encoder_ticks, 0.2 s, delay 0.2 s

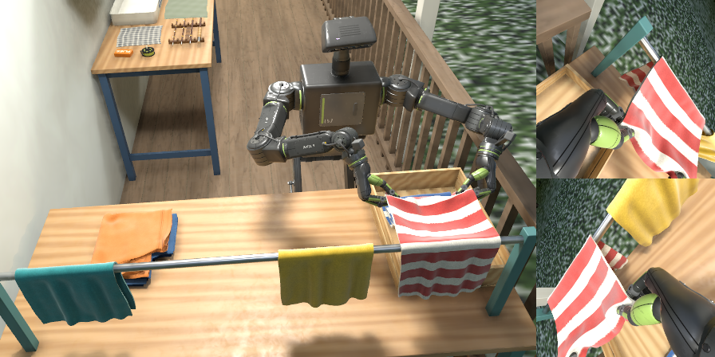R joints 88 18 -65 85 61 -70 143, 617 61 1142, 32 89 -33, 63 -46 -62, 0, tips 15 40 125, 22 51 126, 2 46 125, -12 46 121, -28 49 109. L joints 79 56 -51 84 89 -70 102, 616 261 1139, 31 -89 -33, -64 -45 62, 0, tips 15 -38 125, 22 -48 125, 3 -47 125, -12 -47 122, -28 -49 109. Torso joints 388. Base. Camera 1601 -330 2119, -75 2 -66, 6 100 -3
3051,2257,1308,3019,2738,1250,3676,0,15,40,125,22,51,126,2,46,125,-12,46,121,-28,49,109,2951,2680,1465,3004,3058,1256,3213,0,15,-38,125,22,-48,125,3,-47,125,-12,-47,122,-28,-49,109,388,0,0,2048

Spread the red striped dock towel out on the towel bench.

3113,2247,1354,3014,2793,1171,3687,0,21,80,102,19,28,114,6,37,120,-12,46,121,-28,49,109,3034,2665,1484,2991,3074,1154,3264,0,21,-78,103,18,-26,114,6,-36,119,-12,-48,122,-28,-49,109,388,0,0,2048
